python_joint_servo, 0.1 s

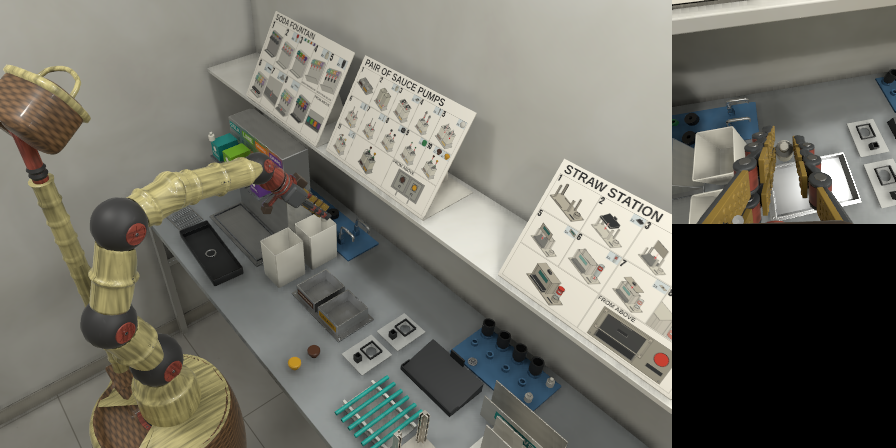R joints -16 -18 32 96 -28 37 43, 616 91 337, 63 -11 -77, -16 -99 1, 20. Torso joints 151. Base. Camera -133 -950 1398, 46 60 -65, 79 -62 -2
arm.servo_j([-0.286, -0.319, 0.557, 1.672, -0.487, 0.651, 0.751])
arm.gripper.move(0.020)
torso.move(0.151)
base.move(0.000, 0.000, 0.000)

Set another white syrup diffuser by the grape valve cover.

arm.servo_j([-0.428, -0.314, 0.545, 1.641, -0.531, 0.725, 0.853])
arm.gripper.move(0.016)
